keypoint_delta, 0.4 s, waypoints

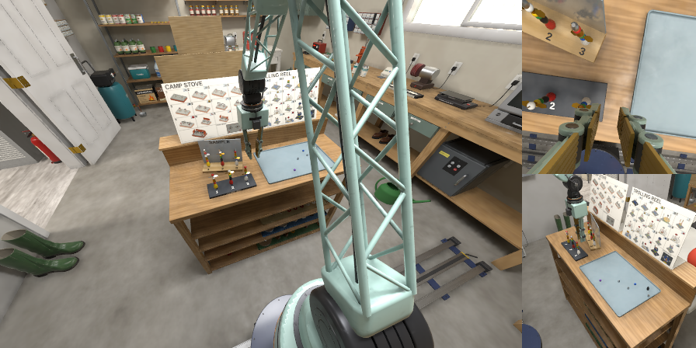R -37 546 709, 0 100 0, 94 0 34, 28. Camera 1583, 0 70 71, 100 0 0

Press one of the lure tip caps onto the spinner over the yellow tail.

R622539576502501500502501500
